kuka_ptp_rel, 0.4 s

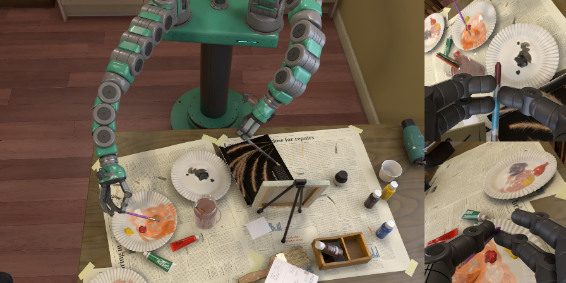R joints -6 28 13 6 65 13 29, 1050 -266 126, 84 32 -43, 18 -92 -34, 7, tips 0 -9 146, 12 25 147, -12 6 145. L joints -17 15 18 13 17 21 -30, 810 105 260, 35 -58 -73, -89 5 -46, 1, tips 0 11 130, 12 -7 130, -12 -7 130. Camera 1603 33 1365, -56 -1 -83, -7 100 3

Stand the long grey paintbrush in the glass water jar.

R: PTP_REL {A1 6.11, A2 -0.86, A3 -4.78, A4 1.77, A5 -5.91, A6 -2.49, A7 19.23}
R: GRIP(0.0)
L: PTP_REL {A1 -2.91, A2 -0.38, A3 1.77, A4 0.53, A5 5.55, A6 -3.35, A7 7.44}
L: GRIP(0.0)
